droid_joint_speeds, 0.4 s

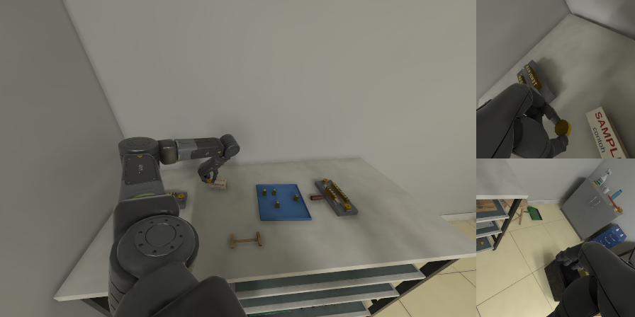R joints 18 78 30 128 -93 103 -147, 319 -387 312, 1 0 -100, 100 0 1, 96, tips 15 -12 123, 21 106 124, 4 106 125, -13 107 122, -28 104 102. L joints 70 90 -80 93 -110 109 -33, 257 628 81, 0 0 -100, 82 -57 0, 8, tips 15 -31 124, 16 -62 125, 7 -45 62, -10 -43 56, -22 -41 51. Torso joints 314. Base. Head 56 32. Camera 53 75 576, 47 70 -54, 82 -57 -2

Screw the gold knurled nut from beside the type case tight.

[0.00, -0.01, 0.00, 0.00, -0.01, 0.00, 0.00, 0.00, 0.000, 0.000, 0.000, 0.000, 0.000, 0.000, 0.000, 0.000, 0.000, 0.000, 0.000, 0.000, 0.000, 0.000, 0.000, 0.05, 0.50, -0.28, -0.12, 0.40, -0.12, 0.37, 1.00, -0.001, 0.017, 0.007, -0.003, -0.017, 0.005, 0.000, 0.000, 0.000, 0.000, 0.000, 0.000, 0.000, 0.000, 0.000, 0.002, 0.000, 0.000, 0.000, 0.00, 0.00]
